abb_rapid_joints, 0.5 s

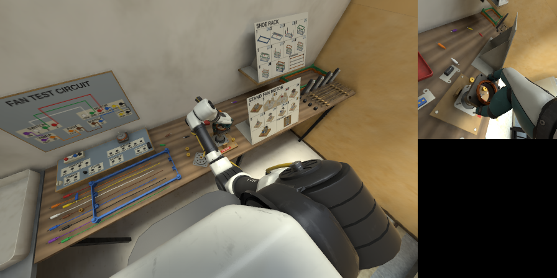R joints 20 0 87 -38 -103 79, 456 -338 954, 0 0 -100, 1 -100 0, 72, tips 16 7 125, 24 94 127, 6 92 125, -10 41 57, -21 41 52. Torso joints 459. Base. Head -29 55. Camera 54 -37 1553, 50 -28 -82, -49 -87 0
MoveAbsJ [20.2,0.4,86.8,-37.8,-103.2,79.3], vmax, fine, tool0;
g_MoveTo 71.5;
Set_thumb [16.1,6.8,125.1];
Set_index [24.2,94.3,127.3];
Set_middle [6.3,92.5,125.2];
Set_ring [-10.1,40.7,57.3];
Set_little [-21.4,40.6,52.1];
Set_torso [459.0];
Set_base [0.0,0.0,0.0];
Set_head [-29.1,54.9];

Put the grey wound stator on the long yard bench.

MoveAbsJ [19.4,-3.9,98.4,-36.4,-97.4,52.3], vmax, fine, tool0;
g_MoveTo 56.6;
Set_thumb [20.6,61.7,108.0];
Set_index [21.6,70.6,128.4];
Set_middle [5.9,61.7,118.3];
Set_ring [-9.9,43.3,55.7];
Set_little [-21.0,40.6,52.0];
Set_base [-0.2,0.1,0.0];
